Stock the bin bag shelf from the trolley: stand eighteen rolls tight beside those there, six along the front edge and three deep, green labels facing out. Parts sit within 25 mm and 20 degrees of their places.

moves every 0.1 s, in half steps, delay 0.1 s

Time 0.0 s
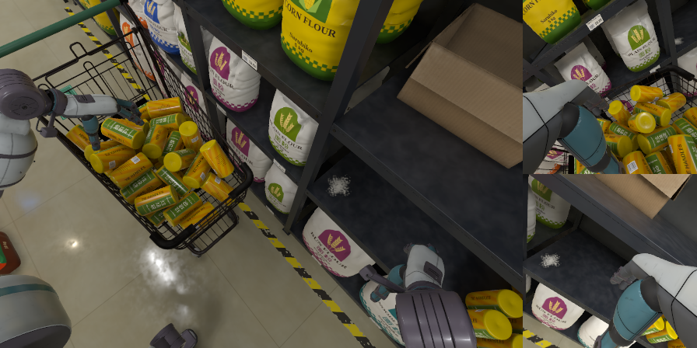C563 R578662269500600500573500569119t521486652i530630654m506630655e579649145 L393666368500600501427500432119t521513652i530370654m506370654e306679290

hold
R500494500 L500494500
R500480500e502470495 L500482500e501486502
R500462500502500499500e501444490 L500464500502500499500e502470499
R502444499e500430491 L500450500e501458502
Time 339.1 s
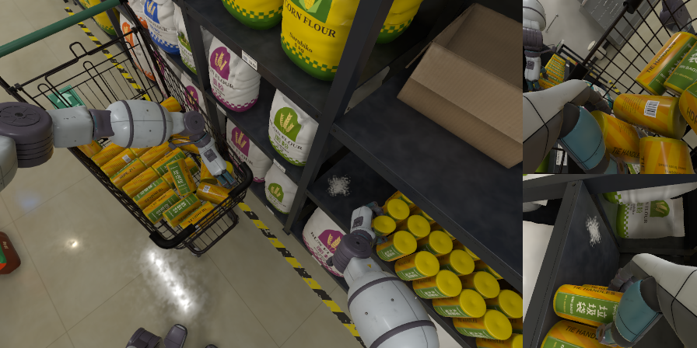C563 R599717313579561503495501600054t521519654i530594655m506593655e574625187 L464741371524597510444505582086t521494653i530387655m506388655e364628337

Rt499500500i500501500m500501500 Li500504500m500505500
Rt500497500i500504500m500506500 Lt500497500i500504500m500505500
Rt500494500i500509500m500511500 Lt500497500i500504500m500505500
Rt500491499i500513499m500515499 Lt500497500i500504500m500505500
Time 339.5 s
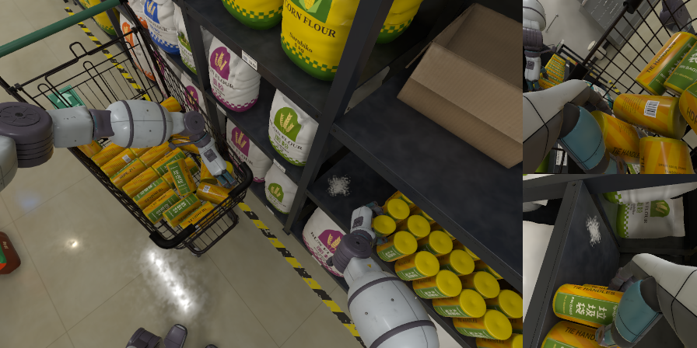C563 R599717313579561503495501600061t521516654i530598655m506596655e574625187 L464741371524597510444505582078t521492653i530392655m506395655e364628337

Rt500489499i500510500m500516499 Lt500497500i500504500m500505500
Rt500490499i500505500 Lt500497500i500504500m500505500
Rm500507499 Lt500496500i500504500m500501500
Rt501497500i500499500m500503500 Lt500501500i500505500
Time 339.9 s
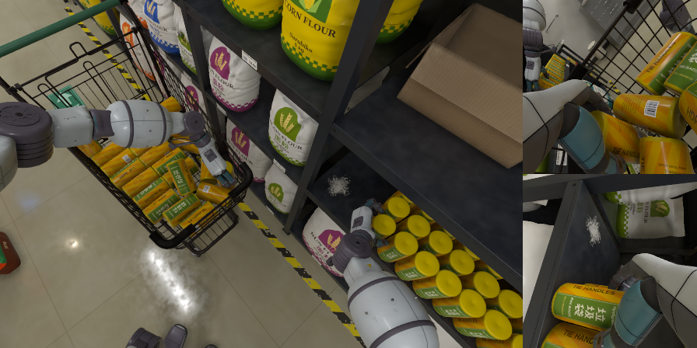C563 R599717313579561503495501600085t521506653i530609654m506612654e574625187 L464741371524597510444505582071t521489653i530396655m506399655e364628337

Rt500502500m500500501 Li500505500
Rt500504501m500498501 Li500505500
Rt500505501m500497501 Lt500494500i500502500m500502500
Rm500496500 Lt501483499i500507499m500505499
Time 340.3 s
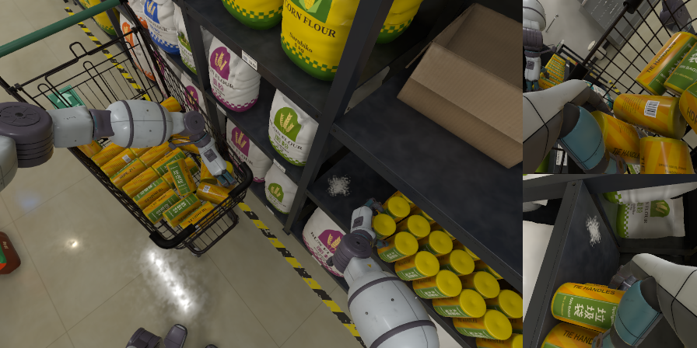C563 R599717313579561503495501600086t522504653i530608654m506614654e574625187 L464741371524597510444505582070t521491653i530401655m506399655e364628337

Rm500496500 Lt501474497i499512498m500508498
Rm500496500 Lt501475497i499514498m500508498
Lt501475497i499516498m500510498
R490494499 Li500517498m500511498
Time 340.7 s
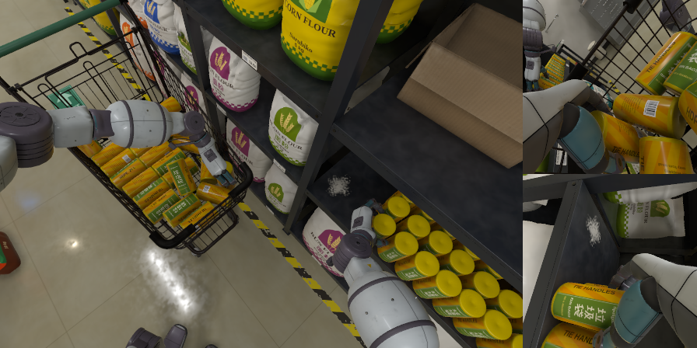C563 R599717313579561503495502600081t522508654i530608654m506609654e574625187 L464741372524597510444505582063t522485653i529402654m506401654e365628337

R474486495
R448474492 Lm500508499
R425462492
R405452494498498501500e503490498 L497486499
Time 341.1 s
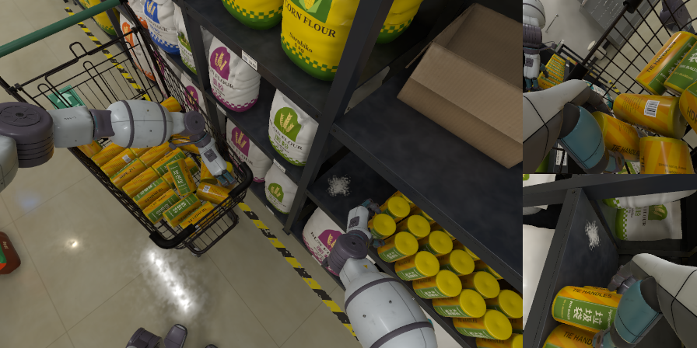C563 R594714312579561503495501600080t522508654i530608654m506608654e575624186 L464741372524597510444505582057t522483653i530405655m506405654e365628337

R390446496497498502500e502488508 L496468498
R387434510492494502500e502488522 L493440497t501476496i500517497m500510498
R393424527487490506500e503484540 L487418494
R401416541484488508500e504480553 L477398488502500499500
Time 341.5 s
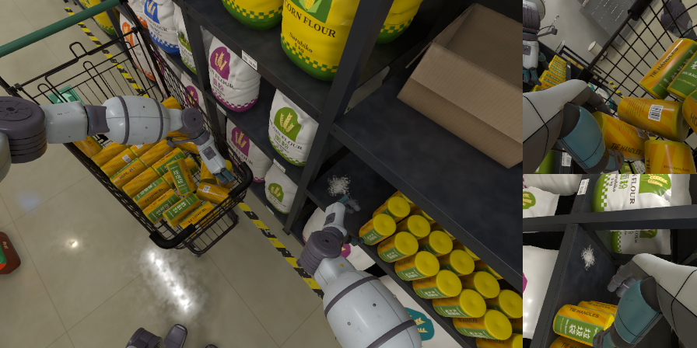C563 R569700312578562504491505599080t522508654i530608654m506608654e575621189 L464732371524597511444505582054t522481653i530407655m506406654e358620340

R402412547484488508500e502478564 L466386483504500500500
R400414547483486506500e495478573 L451394488517496497500
R398416548481486507500e491478582 L436420502535492495500
R396420549481486507500e488478592 L428440508547488493500
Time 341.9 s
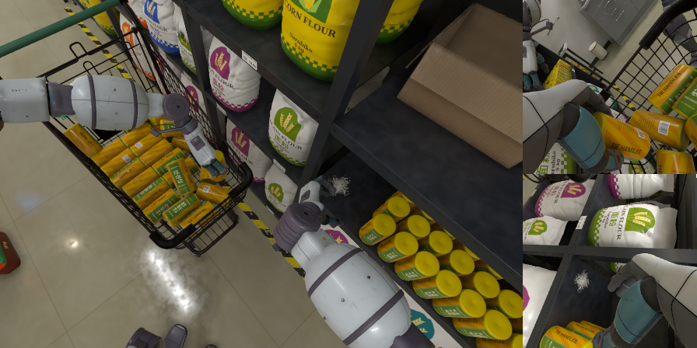C563 R551685320575566504482515597080t522508654i530608654m506608654e575617199 L457712369524595517443500582052t521480653i530408654m506407654e344606342

R394422550482486509500e483478596 L435448509550488491500
R411434542485488507500e481480584 L453456507544492492500
R439454530489492504500e483484564 L473468502532496495500
R457472521490494503500e487488548 L484478500522498498500
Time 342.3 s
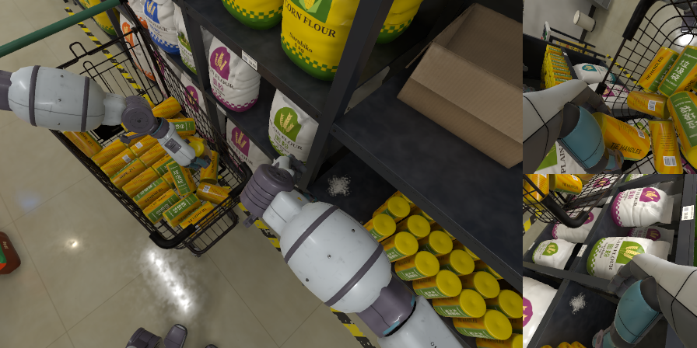C563 R529669330572570503471525592080t522508654i530608654m506608654e572613218 L444701372526582551435476572051t521480653i530408654m506408654e325587339

R463474520493494504500 L487482498521498499500
R460470519495494503500 L487480498520498498500
R452468522492494502500 L485482495521498497500
R445466524489494502500 L484480496527496498500
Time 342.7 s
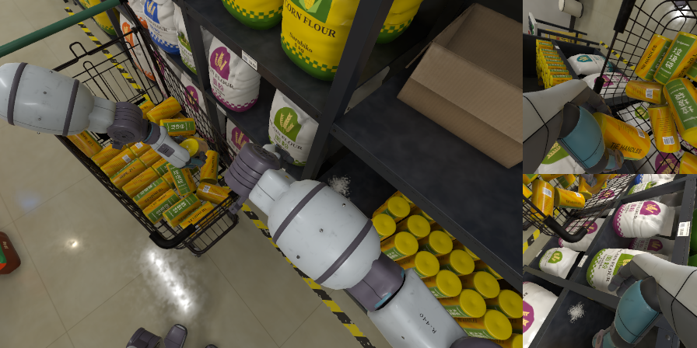C563 R519662334570572503465530589080t522508654i530608654m506608654e568610230 L441696372527571565433465566051t522479653i530408654m506408654e321580337

R438462528490492503500 L483474499531496498500
R436460529489492504500e470478563 L484472500534496498500
R426452536487490506500e462470577 L486466497540496497500
R411446542484488505500e449470589 L487462494547496497500
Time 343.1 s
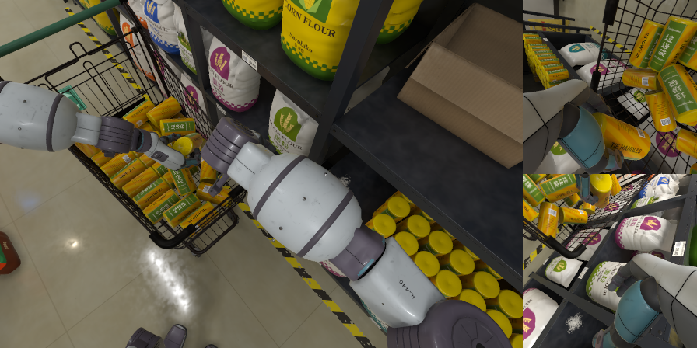C563 R507655339568573501460536584080t522508654i530608654m506608654e563608239 L437691372526557578431454556051t522479653i530408654m506408654e311590332

R395444547483486506500e435472598 L488462491553496498500
R388438551481484507500e427466600 L493456492557498498500
R387444552478484506500e417466599 L500458488558500500500
R387448552480484505500e408466595 L505460485559500502500
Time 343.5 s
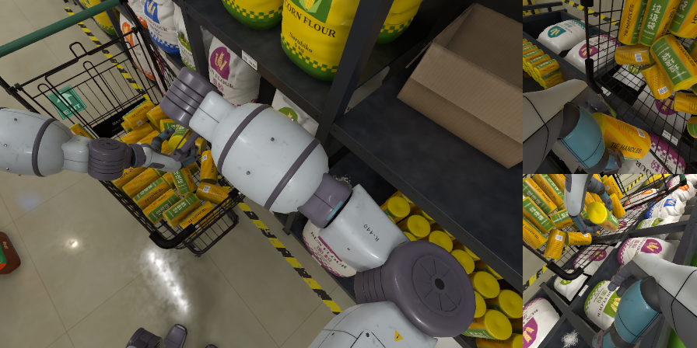C563 R486643349565576499450544575080t522508654i530608654m506608654e550601259 L435681372524525594429438534051t522479653i530408654m506408654e303602326

R388444554480484505500e402464589 L513454483559500502500
R387450552480484505500e396466584 L515458479559500504500
R384456551480484505500e389468579 L523460477558500507500
R380456553480484505500e380468572 L532458476556500508500
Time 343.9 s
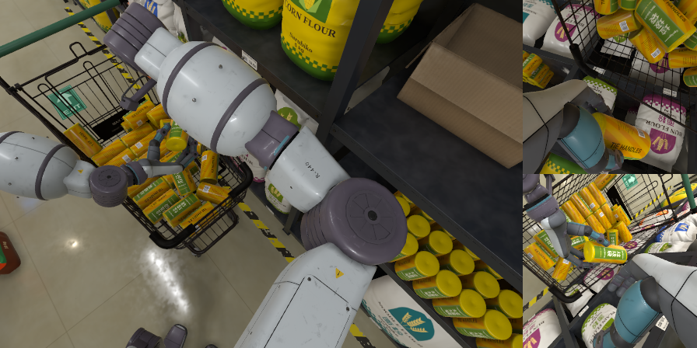C563 R462632359563577494440553560080t522508654i530608654m506608654e529594279 L437670368524485596430428506051t522479653i530408654m506408654e306612325

R381464555480484505500e373464568 L537464476551500507500
R383470554480484505500e373434556 L537468476544502506500
R423496539484488505500e416428532 L533472480536502506500
R478530518492492502500e475450506 L526476484529500506500
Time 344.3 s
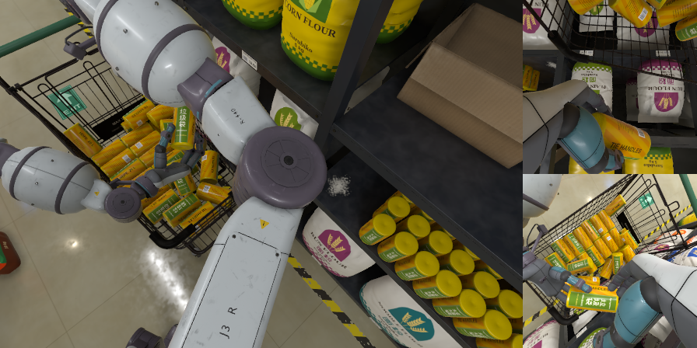C563 R436625371561578488432560543080t522508654i530608654m506608654e502584293 L444661363526453585434427480051t522479653i530408654m506408654e315620328

R524558502497496502500e521492492 L518492487516500504500
R544550495e537510487 L511492496
R532534495e532514488 L504498500503500501500
R511516496501500502500
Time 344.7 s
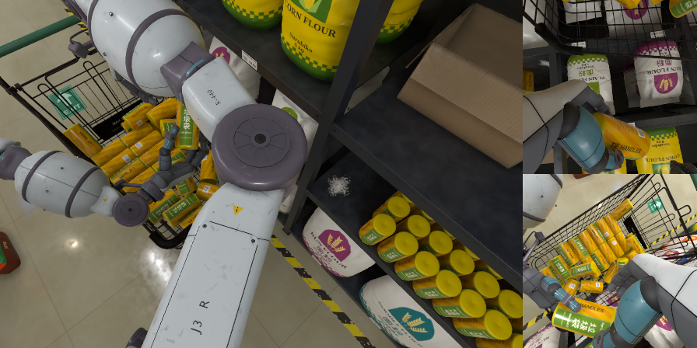C563 R437634372561578487430561538080t522508654i530608654m506608654e501579293 L448657361527443577436429470051t522479653i530408654m506408654e320622330

L496500500
hold
hold
hold
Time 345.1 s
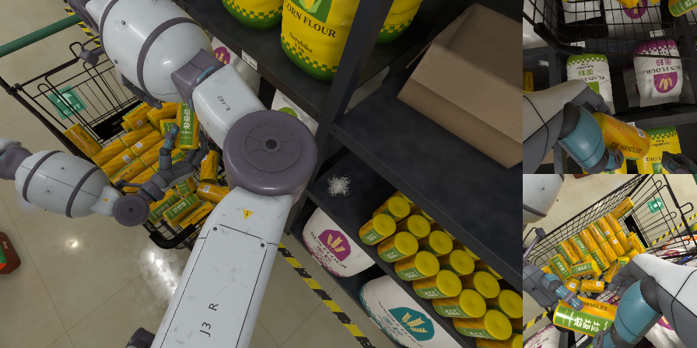C563 R437635372561578487430560538080t522508654i530608654m506608654e502579293 L448657361527442577436429469051t522479653i530408654m506408654e320622330

hold
R503502501 L503500501
hold
hold
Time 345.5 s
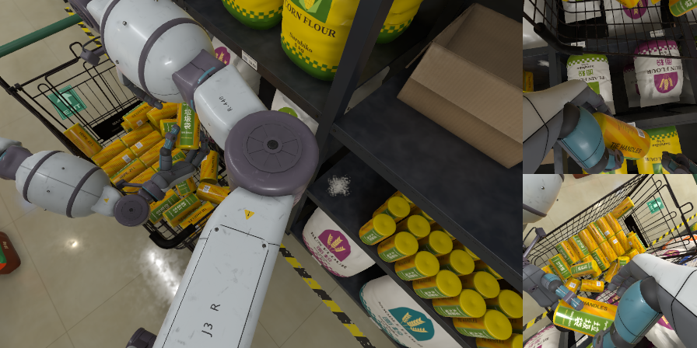C563 R438635372561578487430560538080t522508654i530608654m506608654e502580293 L448657361527442577436429469051t522479653i530408654m506408654e320622330

hold
R506516499501494497500t500499500i500499500m500499500
R512532497502490496500
R521544497502490496500t500504500i500497500m500498500
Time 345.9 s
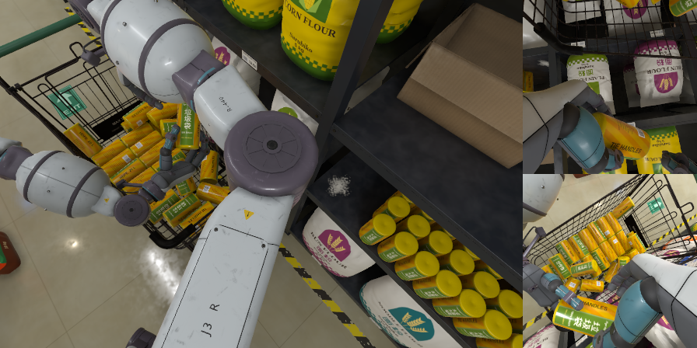C563 R438636372561578488430561537080t522508654i530608654m506608654e503580293 L448657361527442577436429469051t522479653i530408654m506408654e320622330

R526546496501492497500t500500499i500499500m500499500
R530546496t500501500i500499500
R530540496i500501500m500501500
R527532495
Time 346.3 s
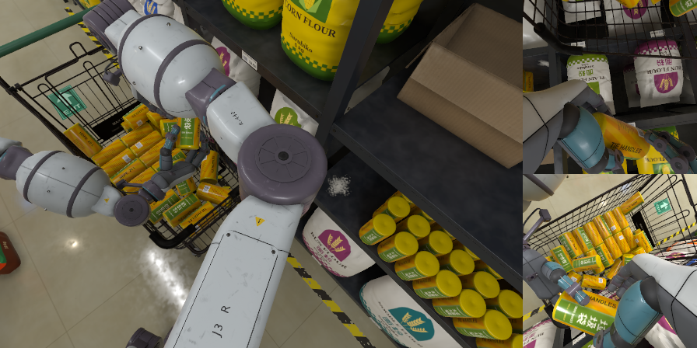C563 R443646372564577493429562533077t522509653i530606654m506607654e507585291 L448657361527442577436429469051t522479653i530408654m506408654e320622330

R520524498
R509512499e508498498
Re502494499
hold
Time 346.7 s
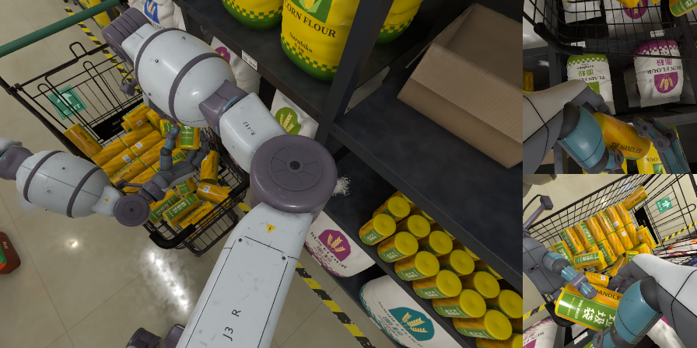C563 R448651371563577493429562533078t522509654i530607654m506607654e510588290 L448657361527442577436429469051t522479653i530408654m506408654e320622330

R500498500
hold
hold
R500498500
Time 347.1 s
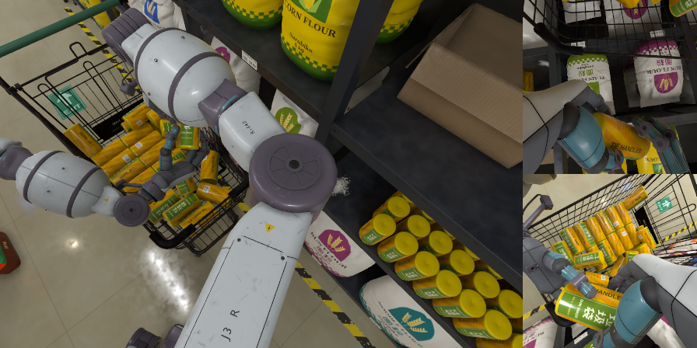C563 R448651371564577493429562533078t522509654i530607654m506607654e510587290 L448657361527442577436429469051t522479653i530408654m506408654e320622330

L500498500
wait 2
Rt500502500i500496500m500497500
Rt500504500i500495500m500495500
R498500501i500495500m500495500
Rt500499500i500495500m500495500
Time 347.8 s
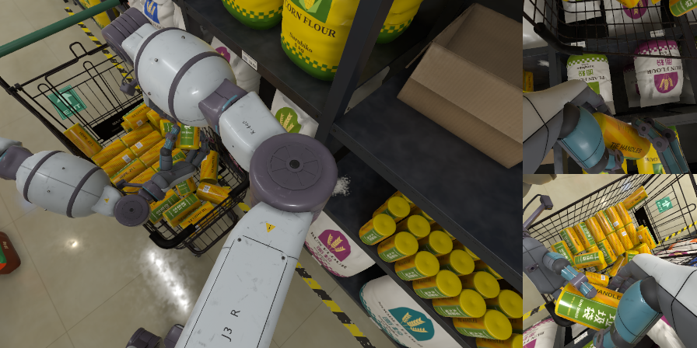C563 R448651371564577493429562533072t522511654i530603654m506603654e510587290 L448657361527442577436429469051t522479653i530408654m506408654e320622330

Ri500495500m500495500
Ri501500500m500495500
Ri500501500m500495500
Rm500495500
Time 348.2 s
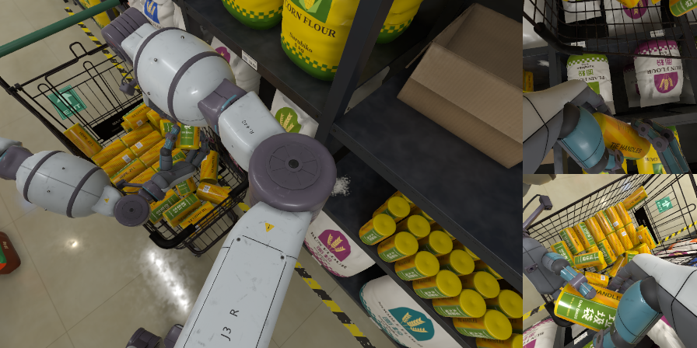C563 R447651371564577493429562533071t522508654i530601655m506598655e510587290 L448657361527442577436429469051t522479653i530408654m506408654e320622330

Rt500504500i500497500m500499500
Rt500514499i500491499m500497499
Rt501523498i500486498m500495498
Rt501524498i500485498m500492498
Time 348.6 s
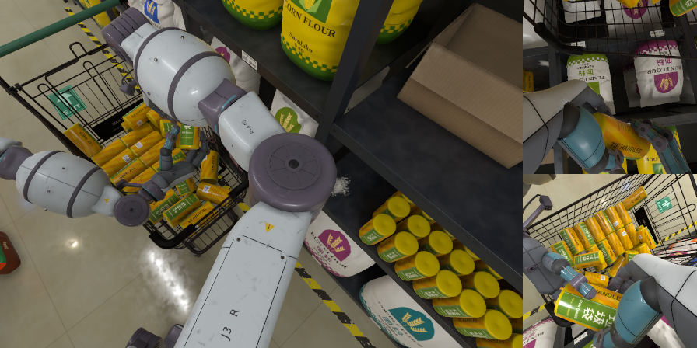C563 R448651371564577493429562533065t521512653i530599654m506596654e510587290 L448657361527442577436429469051t522479653i530409654m506407654e320622330

Rt501525497i500483498m500490498
Rt502525497i500483498m500490498
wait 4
R499498498
Li499514497m501510498
R497498499
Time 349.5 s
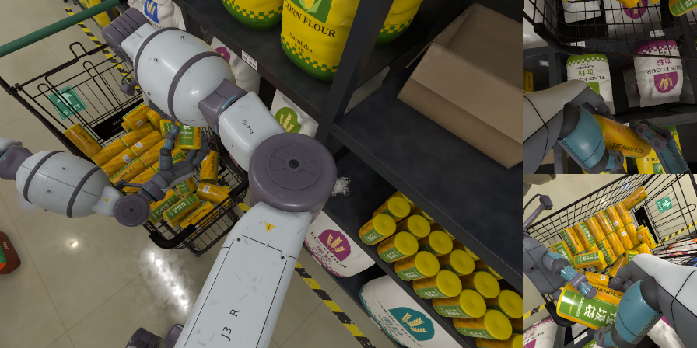C563 R447651371564577493429562533059t521515653i530596654m506593654e510587290 L448657361527442577436429469052t522480653i530409654m506405655e320622330

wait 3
L502502499t500488499i499507499m500506499
R502498499 Lt500499500i500500501m500501500
Lt500501500i500499500m500499500
L499500498
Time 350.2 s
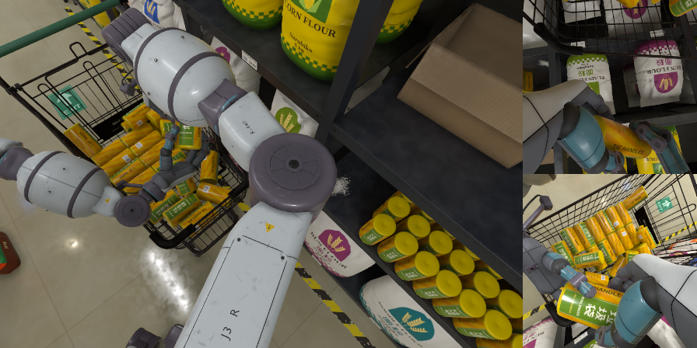C563 R448651371564577493429562533056t522517653i530595654m506592653e510587290 L448657361527442577436429469057t522483653i530407655m506404655e321622330

Lt500499500i500500499m500499500
Rt502523497i499482497m500489499 Lt500499500i500499500
R500500500 L499502498t500502500i500496500m500496500
Lt499506500i500489500m501492499
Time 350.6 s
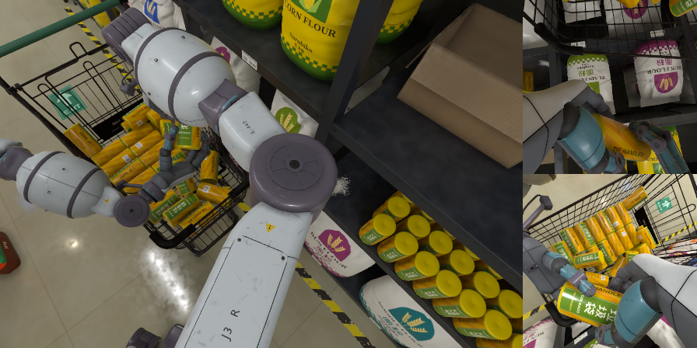C563 R448651371563577493429562533053t522518653i530593654m506591654e510587290 L448657360527442577436429469060t522485653i530405655m505402655e320622330

Lt499509500i499484500m501488499
Lt499511500m500488499
L499500498t500510500i500490500m500490500
L499502494t500508500i500493500m500493500
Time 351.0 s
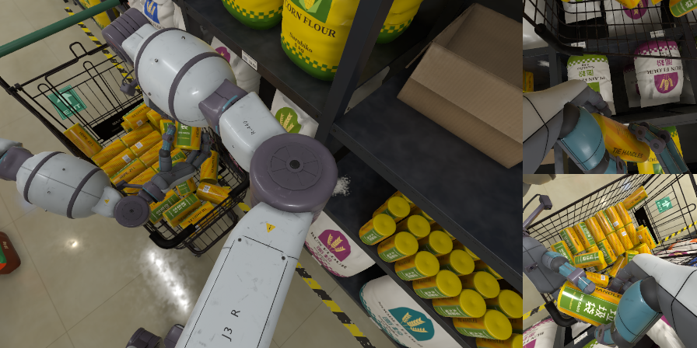C563 R448651371564577493429562533051t523519653i529591654m505590654e510588290 L448658360527442577436429469085t521495653i530390655m506389654e320622329

Rt500523496 L493514481t500504500
L488526465
L480544447496500498500
R503498498502500499500 L476554437493498492500e501542483
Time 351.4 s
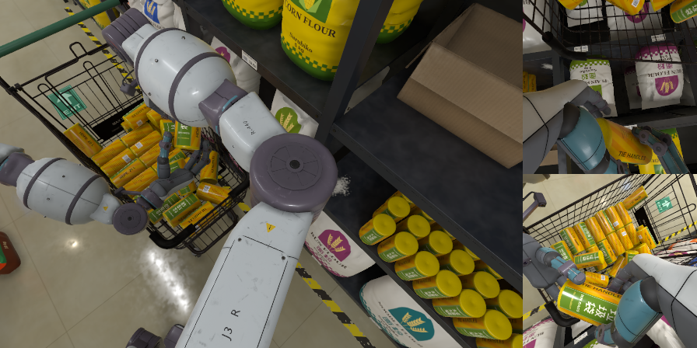C563 R448651371563577493429562533051t523519653i529591654m505590654e510588290 L446661355527442577436429470096t521500653i530384655m506384654e320625328

R521502488508504498500 L481556453482490483500e514548485
R545504478513508494500 L492550479471484471500e522550487
R575508466519514493500 L499546494465480465500e524546486
R597516455524520493500 L499546498462480464500e520542486
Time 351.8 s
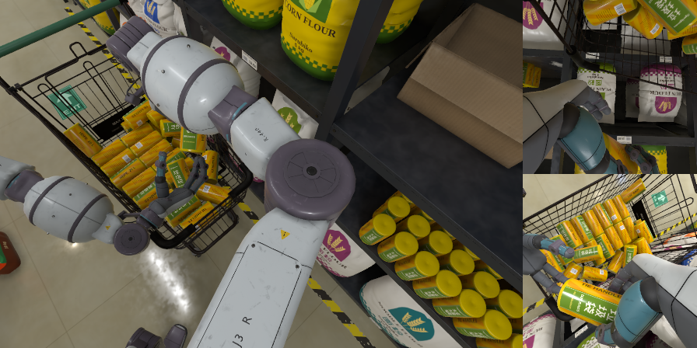C563 R454652368566575495432561541051t523519653i529591654m505590654e516587287 L442673348512453587428436475096t521500653i530384655m506383654e322634325

R611526447529522490500 L498544501462480464500e515538486
R613536443530524489500t499522496 L496544500463480466500e511536484
R613542443530524489500 L493540504463478466500e510530485
R614546445529524487500 L493540504463478466500e507524484
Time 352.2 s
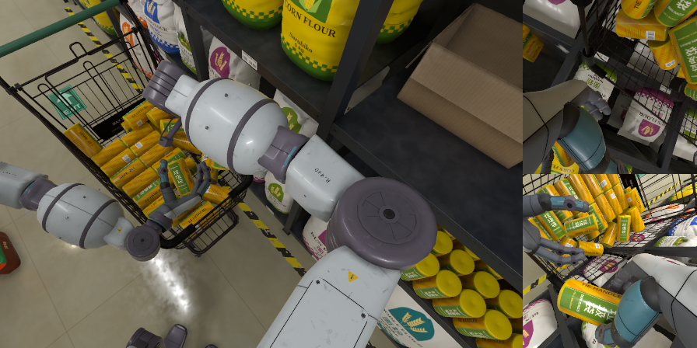C563 R478658358570571500445554564051t522519653i529591654m505590654e537588273 L441684348489478597416450479096t521500653i530384655m506383654e325643322

R614556445528524485500 L495544503461478467500e502524485
R611556447528524485500 L494540506461478467500e498520485
R609562448528522485500 L493542504463478469500e494518487
R607564449527522483500 L491540505464478468500e492514486
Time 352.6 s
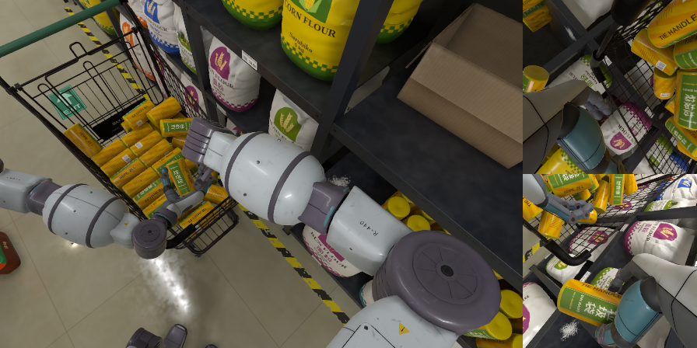C563 R506671345578563502466540585051t522519653i529591654m505590654e557595253 L438696349469514594409467475096t521500653i530384655m506383654e326649318

R606568450526522484500 L492540507463478469500e487510487
R604570451526522484500 L491540508463478469500e483508487
R604576451526522484500 L489542509463476469500e481506488
R602580452525522483500 L489544509461476470500
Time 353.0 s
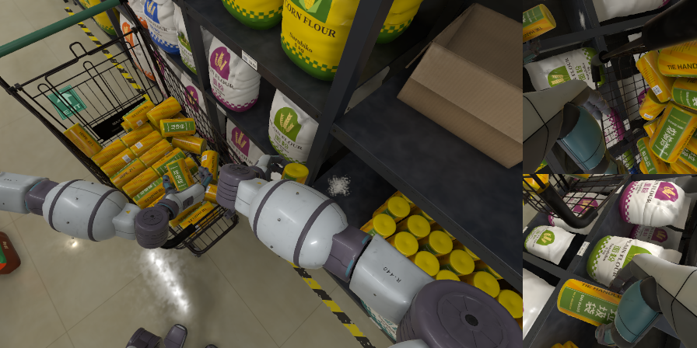C563 R526684336583555500482527595051t522519653i529591654m505590654e563602242 L436705350462543582407480468096t521500653i530384655m506383654e324650316

R600580456523522484500 L490540511461478470500
R597586455523520484500e506556456 L490540511462478472500
R595590457523520484500e502554464 L490536511467480476500
R595588464521520485500e495552473 L492530510470482478500
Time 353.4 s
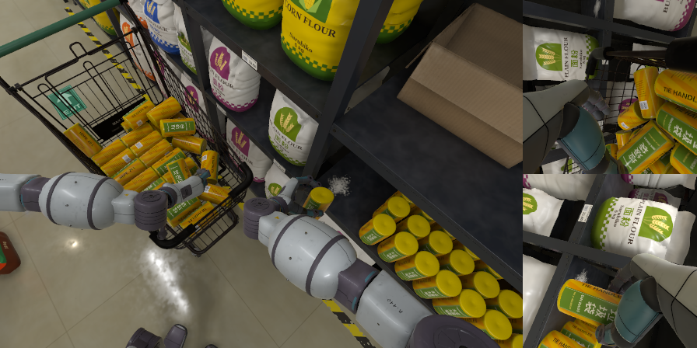C563 R547701326588546495500510599051t522519653i529591654m505590654e567614230 L434715351462571559411488457096t521500653i530384655m506383654e320651313

R600572496514514489500e493538488 L492526507478486483500
R609548530509508492500e492520502 L494520506483490487500
R612526558504504495500e490506515 L497512502
R611514576t498522496e488500526 L498502501498498497500
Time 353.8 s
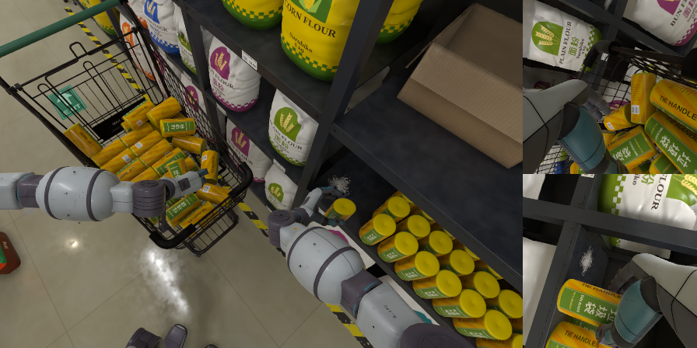C563 R570715327591541491510500599051t522519653i529591654m505590654e565622227 L433721352466583544414491450096t521500653i530384655m506383654e316651311

R608506582e484498535
R606506579e481500537
R593502572e478502537
R579504562e477506535
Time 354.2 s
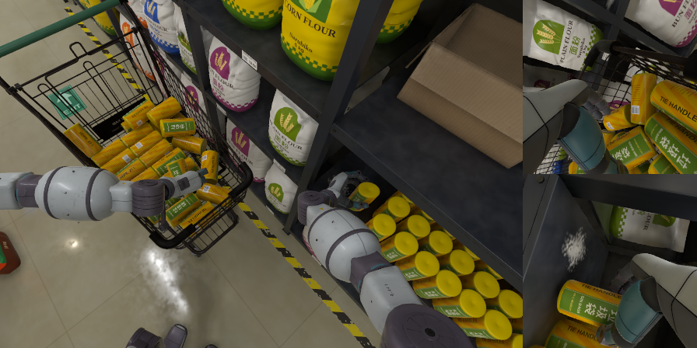C563 R595717345591540490511500599051t520519653i529590654m505590654e560622236 L433720352466583544414492450096t521500653i530384655m506383654e316651311

R561504547e481508530
R545500536
R522496522
R505496509t501523496m501491497
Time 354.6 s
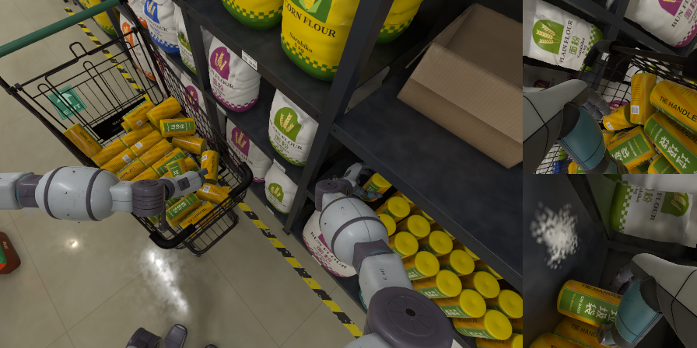C563 R605718353591540490511500599051t520519653i529590654m505590654e557624240 L433721352466583544414492450096t521500653i530384655m506383654e316651311

hold
hold
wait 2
R499498503 L498500501
L496500500
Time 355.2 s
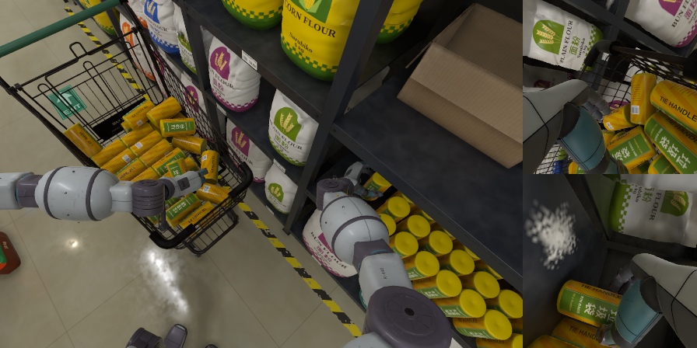C563 R605718353591541491510500599051t521519653i530590654m506589654e557624241 L433721352466583544414492450096t521500653i530384655m506383654e316651311

hold
hold
hold
R516500500500498500500 L504508514497496507500
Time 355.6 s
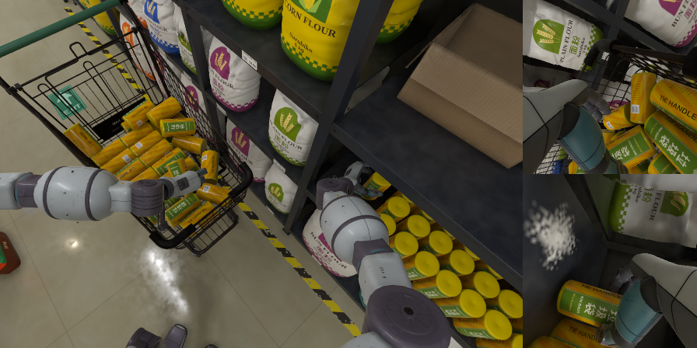C563 R605718353591541491510500599051t521519653i530590654m506589654e557624241 L433721352466583544414492450096t521500653i530384655m506383654e315651311

R533500501498496501500 L505520532493492511500
R545504501497496499500 L506532548490486518500
R542506500497496499500 L504544556489484521500e566508523
R532510499 L488558549491488517500
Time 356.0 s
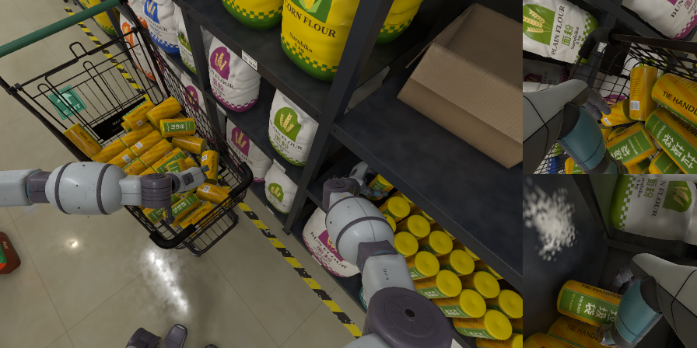C563 R612718354591540492508501600051t521519653i530590654m506589654e557625240 L433726359455582536419480444096t521500653i530384655m506383654e326653315

R523510500500498500500 L468564540
R509508499 L459562525
L463550520
L474536515
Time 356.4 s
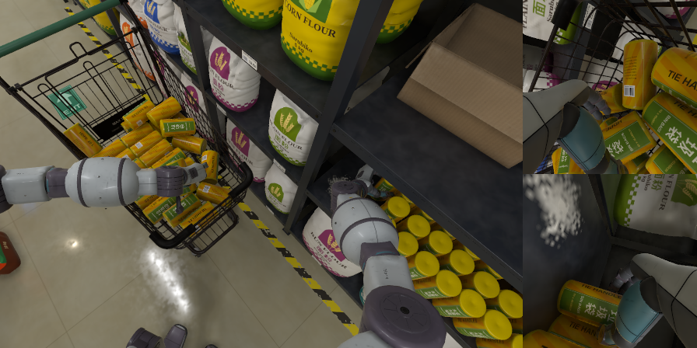C563 R616721354591540493507501600051t521519653i530590654m506589654e556626241 L427738366449580532423474442096t521500653i530384655m506383654e327654314

Rt502523497m500492498 L483530510500500500500
L491516505
hold
hold
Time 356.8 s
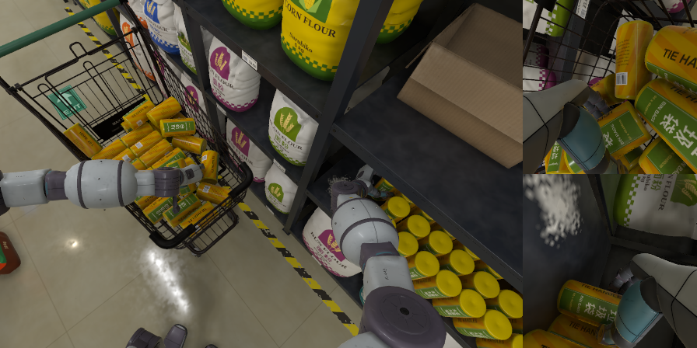C563 R616721354591540493507501600051t522519653i530590654m506589654e556626241 L423744369449580532423474442096t521500653i530384655m506383654e325655312

hold
hold
hold
R500500500
hold
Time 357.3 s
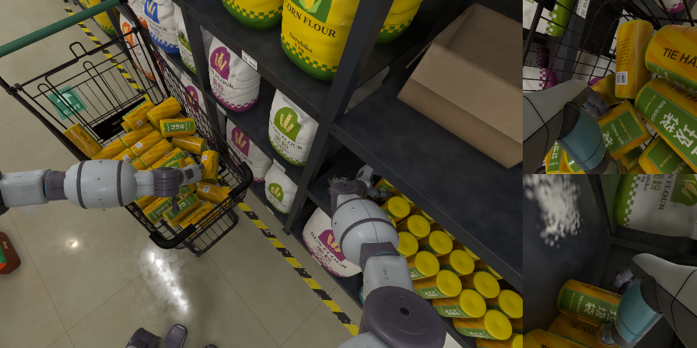C563 R616720354591540493507501600051t522519653i530590654m506589654e556626241 L423744369449580532423474442096t521500653i530384655m506383654e325655312

R499500498
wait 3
Rt500512499i500493499m500496499 Lt500497500i500503500m500504500
Rt501500500i500499500m500499500 Lt500496500i500505500m500505500
Rt500499500i500501500m500501500 Lt500496500m500505500
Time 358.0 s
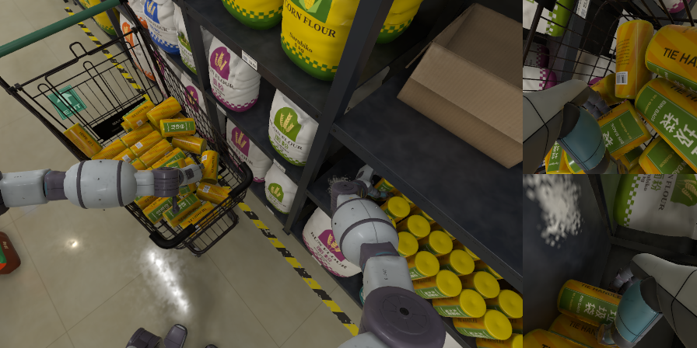C563 R616721354591540493507501600053t522517653i530591654m506590654e556626241 L423744369449580532423474442091t521498653i530387655m506386654e325655312

Lt500496500i500505500m500505500
Rt500501500i500501500m500501500 Lt500496500i500505500m500505500
Rt500501500m500501500 Lt500496500i500505500m500505500
Rt500497500i500504500m500504500 Lt500496500i500505500m500505500
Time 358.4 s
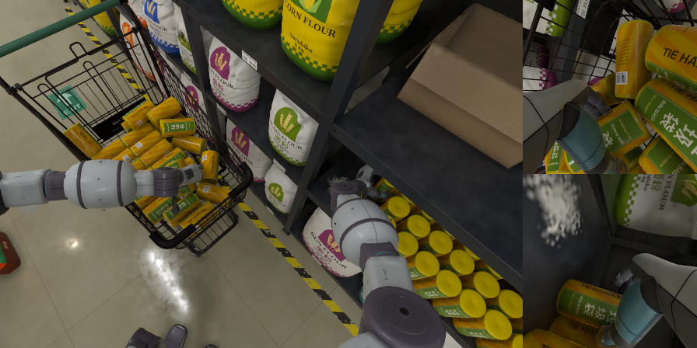C563 R616721354591540493507501600057t522515653i530594654m506592655e556626241 L423744369449580532423474442082t521494653i530392655m506392654e325655312

Rt500494500i500509500m500511500 Lt500496500i500505500m500505500
Rt500491499i500514499m500516499 Lt500496500i500505500m500505500
Rt500492500i500512500 Lt500496500i500505500m500505500
Rt500497500i500506500m500506500 Lt500496500i500505500m500505500
